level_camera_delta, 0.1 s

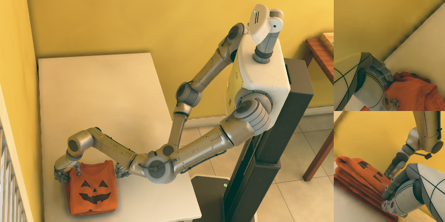R -20 1528 1031, -60 79 -14, -77 -62 -17, 4, tips 17 40 134, 25 61 136, 6 61 135, -11 61 132. L -230 1507 1001, 30 95 -2, 95 -30 11, 40, tips 14 -23 134, 25 -79 136, 6 -79 135, -11 -80 131. Base. Camera 2365, 9 72 68, 99 -12 0

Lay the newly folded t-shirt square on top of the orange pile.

R500500500500500500501t500500500i500500499m500500500r500501500 L501503500500500501501t500500500i500500500m500500500 B500500500
